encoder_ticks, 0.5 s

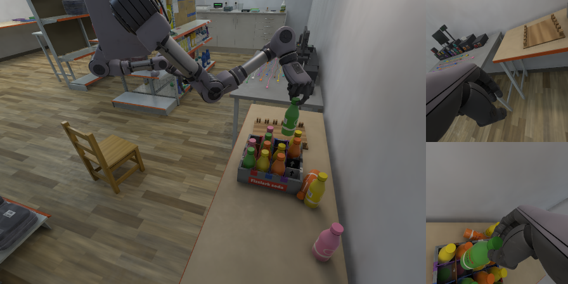R joints 33 -5 85 -43 -107 65, 553 -338 1127, 0 0 -100, 18 -98 0, 21, tips 15 30 124, 22 65 125, 5 66 125, -12 43 56, -28 40 50. L joints -42 12 135 10 -52 8, 267 276 965, 5 -11 -99, -100 3 -5, 20, tips 15 -29 124, 22 -64 125, 5 -65 125, -11 -41 66, -27 -38 60. Torso joints 618. Base. Camera 1 -901 1496, 27 74 -62, 93 -36 -2
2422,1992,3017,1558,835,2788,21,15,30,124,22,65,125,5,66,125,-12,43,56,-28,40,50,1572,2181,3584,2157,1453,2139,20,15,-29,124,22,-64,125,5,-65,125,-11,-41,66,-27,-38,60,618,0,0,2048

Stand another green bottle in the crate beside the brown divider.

2453,1925,2951,1504,851,2824,6,19,59,112,21,50,119,5,51,118,-12,43,56,-27,40,51,1573,2183,3584,2159,1454,2141,21,15,-29,124,22,-65,125,5,-65,125,-11,-41,66,-27,-38,60,618,0,0,2048
